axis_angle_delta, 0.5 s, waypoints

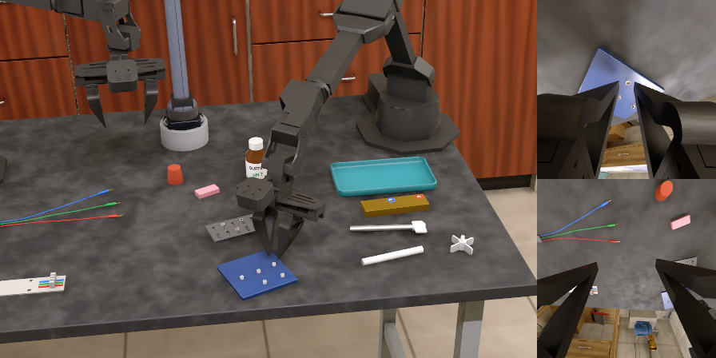R 269 -113 994, 1 -3 -100, -5 100 -3, 66. L 486 110 833, 20 -18 -96, 65 76 -1, 17. Camera 1692 -71 1690, -85 12 -51, 16 99 -3

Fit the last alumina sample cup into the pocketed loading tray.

right position: 0.0 0.0 0.0; rotation: -0.22 0.51 0.83 0.1
left position: 0.2 0.0 -1.2; rotation: 0.56 0.74 0.38 0.2
